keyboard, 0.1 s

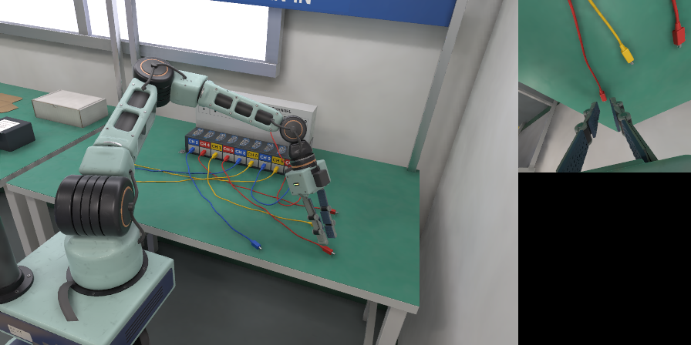R 208 620 773, 37 86 -35, 69 0 73, 26. Base. Camera 674, 3 50 86, 100 -6 0

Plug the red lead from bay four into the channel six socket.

> f7
